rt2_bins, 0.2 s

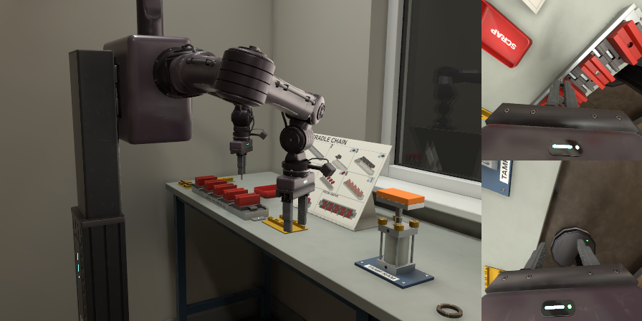R 283 -369 130, 0 0 -100, -90 -43 0, 59. L 490 274 127, 0 0 -100, -79 -61 0, 8. Base. Camera -344 -1234 471, 47 86 -17, 88 -48 0

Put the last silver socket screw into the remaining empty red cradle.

0 128 128 128 128 128 128 117 116 100 128 128 128 98 254 128 128 128
